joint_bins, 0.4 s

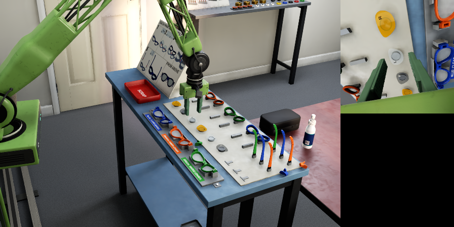R joints -6 44 112 3 25 83, 800 77 906, 0 2 -100, -98 -18 0, 47. Torso joints 699. Base. Camera 342 -1297 1705, 22 85 -49, 97 -25 1

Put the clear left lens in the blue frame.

124 132 127 122 124 137 114 128 128 128 128
